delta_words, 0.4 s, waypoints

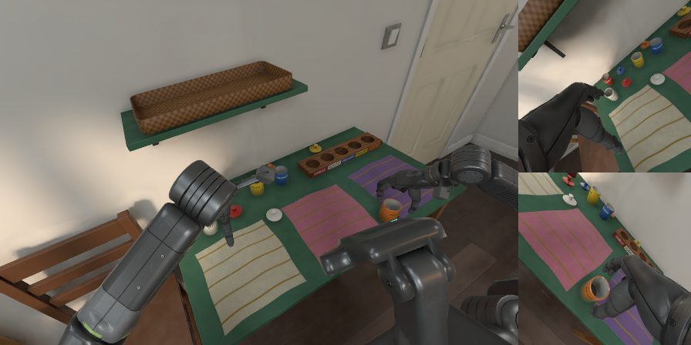R 366 582 476, 0 100 0, -70 0 72, 77, tips 15 1 125, 23 92 126, 6 93 125, -10 40 65, -21 39 59. L -126 420 322, 0 100 0, 41 0 -91, 96, tips 15 12 123, 21 -106 124, 4 -106 125, -13 -107 122, -28 -104 102. Base. Camera 1416, -7 66 75, 100 10 0

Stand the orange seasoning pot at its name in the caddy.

R down 31 away 1 tipaway 0t500500500i500500500m500499500r500500501l500500501 L right 0 tipaway 0
